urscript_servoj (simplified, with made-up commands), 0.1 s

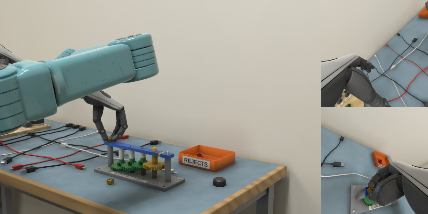R joints 112 10 -98 97 69 -103 123, 533 -43 96, 1 1 -100, 78 -62 0, 8, tips 11 36 123, 24 58 124, 6 59 125. L joints 79 63 -32 129 72 -105 51, 459 292 206, 0 0 -100, -100 0 0, 96, tips 15 12 123, 21 -106 124, 4 -106 125. Torso joints 223. Base. Camera -269 -860 375, 77 61 -17, 62 -78 -1
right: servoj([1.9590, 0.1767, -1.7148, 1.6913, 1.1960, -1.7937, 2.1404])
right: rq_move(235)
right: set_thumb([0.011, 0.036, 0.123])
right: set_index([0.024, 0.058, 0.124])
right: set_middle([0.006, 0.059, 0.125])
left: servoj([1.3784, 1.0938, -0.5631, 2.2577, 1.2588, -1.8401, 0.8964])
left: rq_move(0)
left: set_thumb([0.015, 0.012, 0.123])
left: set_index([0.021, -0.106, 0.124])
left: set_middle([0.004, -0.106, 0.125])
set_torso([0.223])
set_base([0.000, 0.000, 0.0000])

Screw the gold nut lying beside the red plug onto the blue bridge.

right: servoj([2.0215, 0.0523, -1.8146, 1.4944, 1.4027, -1.8436, 2.3813])
right: rq_move(255)
right: set_thumb([0.019, 0.059, 0.114])
right: set_index([0.022, 0.049, 0.121])
right: set_middle([0.006, 0.047, 0.120])
left: servoj([1.3731, 1.0941, -0.5646, 2.2555, 1.2555, -1.8353, 0.8945])
set_torso([0.224])
set_base([0.000, 0.000, 0.0002])
